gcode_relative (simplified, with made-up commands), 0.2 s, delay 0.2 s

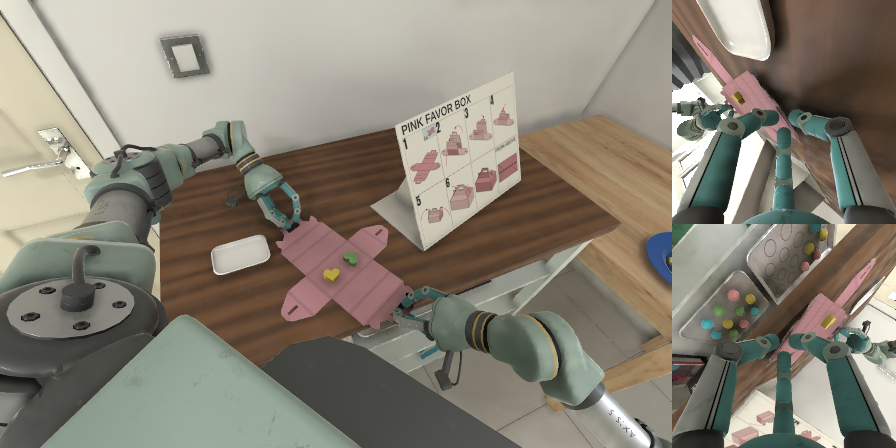R 386 72 27, 14 73 -67, 12 66 74, 14, tips 0 -15 146, 13 7 147, -13 8 146. L 448 417 26, -13 -73 -67, 12 66 -74, 14, tips 0 15 147, 13 -8 147, -13 -8 146. Base. Head 33 49. Camera 91 45 590, 55 36 -75, 54 -84 0

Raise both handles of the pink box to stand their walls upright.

T1 G91 G1 X0.2 Y2.8 Z8.2 A0.6 B-0.1 C0.0 S3.6
T1 M100 (thumb) 0.0 1.8 0.1
T1 M100 (index) -2.3 -1.2 0.2
T1 M100 (middle) 1.6 -0.7 0.1
T2 G91 G1 X-0.4 Y-2.1 Z7.8 A0.0 B0.0 C0.0 S3.0
T2 M100 (thumb) 0.0 -2.2 0.1
T2 M100 (index) -2.0 1.2 0.2
T2 M100 (middle) 2.0 0.6 0.1
